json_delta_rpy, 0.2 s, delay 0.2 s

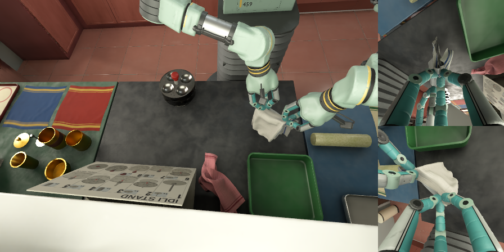R 517 13 157, 17 30 -94, -49 -80 -35, 0, tips 0 -8 148, 10 4 147, -5 1 145. L 577 84 160, -15 -29 -94, 98 4 -17, 3, tips 0 6 147, 7 -8 147, -10 -6 148. Base. Camera 894 -147 751, -43 -14 -89, -9 99 -12

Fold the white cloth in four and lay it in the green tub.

{"right": {"position": {"x": 21.1, "y": 1.3, "z": 3.1}, "rotation": {"roll": -0.7, "pitch": 0.4, "yaw": 8.6}, "grip": 0.16}, "left": {"position": {"x": 3.4, "y": 7.9, "z": 3.0}, "rotation": {"roll": 0.1, "pitch": 0.2, "yaw": 9.6}, "grip": 0.19}}
